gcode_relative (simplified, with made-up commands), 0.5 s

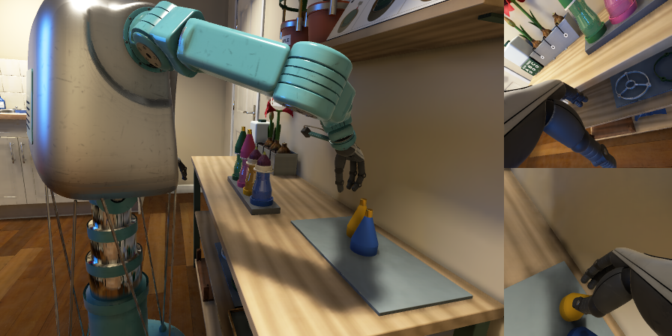R 511 -389 145, 0 0 -100, 99 -10 0, 28, tips 16 26 125, 22 69 126, 4 68 125. L 311 302 17, 0 0 -100, -100 0 0, 96, tips 15 12 123, 21 -106 124, 4 -106 125. Base. Camera -186 -795 368, 63 74 -24, 77 -64 5

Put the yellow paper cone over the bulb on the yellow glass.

T1 G91 G1 X9.0 Y-21.5 Z-2.3 A0.0 B0.0 C0.0 S28.1
